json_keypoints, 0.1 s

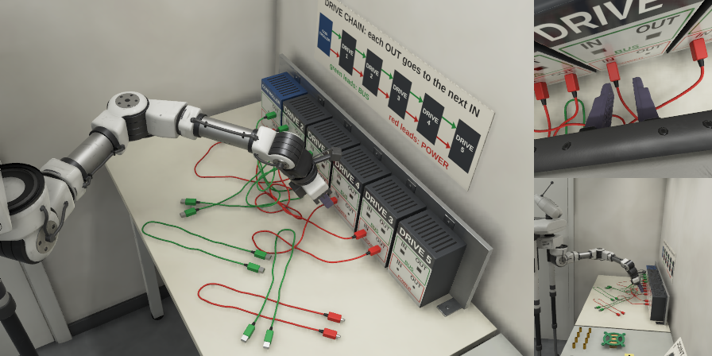R 897 7 79, 50 1 -86, 1 -100 0, 27. Base. Camera 337 -820 1053, 32 66 -68, 90 -43 1
{"arm": {"points": [836.8, 6.3, 182.7, 896.7, 30.9, 79.0, 897.4, -15.9, 78.9]}, "base": [0.0, 0.0, 0.000]}

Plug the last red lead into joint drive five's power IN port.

{"arm": {"points": [810.1, -25.9, 187.7, 873.6, -0.4, 84.0, 866.7, -63.8, 83.8]}}
